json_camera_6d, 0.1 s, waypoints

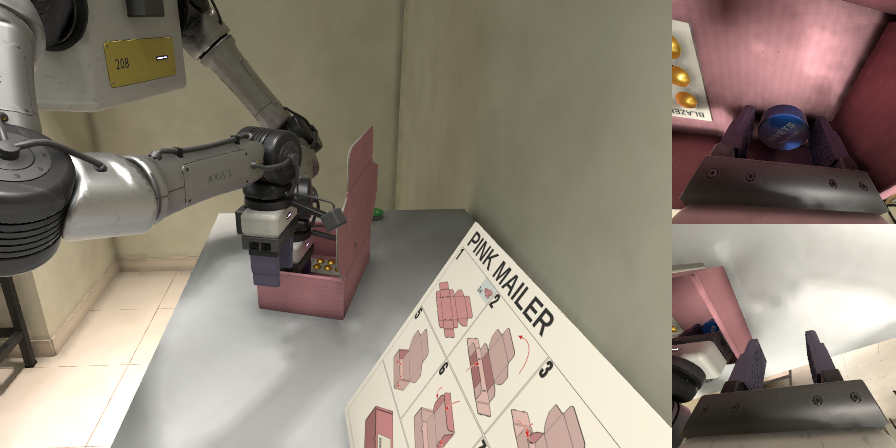R -93 66 744, 0 92 38, -22 37 -90, 50. L -78 115 932, 0 92 38, -25 37 -89, 67. Base. Camera 483, 0 -92 -38
{"right": {"position": [-0.093, 0.066, 0.744], "rotation": [0.976, 0.080, -0.203, -0.219, 0.374, -0.901], "gripper": 0.050}, "left": {"position": [-0.078, 0.115, 0.932], "rotation": [0.969, 0.093, -0.231, -0.249, 0.372, -0.894], "gripper": 0.067}, "base": [0.000, 0.000, 0.000]}

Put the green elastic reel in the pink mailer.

{"right": {"position": [-0.093, 0.066, 0.744], "rotation": [0.976, 0.080, -0.203, -0.218, 0.374, -0.901], "gripper": 0.050}, "left": {"position": [-0.078, 0.115, 0.932], "rotation": [0.969, 0.091, -0.231, -0.248, 0.371, -0.895], "gripper": 0.067}, "base": [0.000, 0.000, 0.000]}
